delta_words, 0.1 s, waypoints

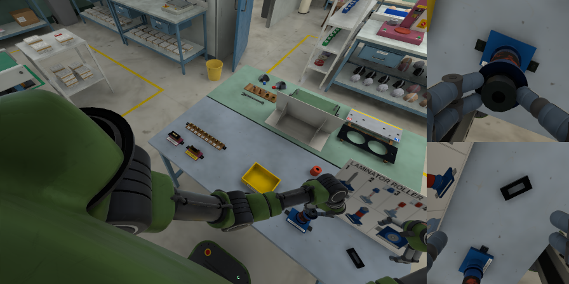R 656 747 87, -1 100 0, -10 0 -99, 100, tips 0 -59 145, 12 58 146, -12 58 146. L 436 803 205, -10 99 5, 91 11 -40, 30, tips 0 26 145, 12 -22 146, -12 -22 146. Base. Camera 1829, 0 81 59, 100 0 0

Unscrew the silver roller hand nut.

R right 0 tipaway 0 open 1t500499500i500500500m500500500 L right 2 near 1 tipnear 1 cw 37 open 2t500500500i500497500m500497500 B500500500
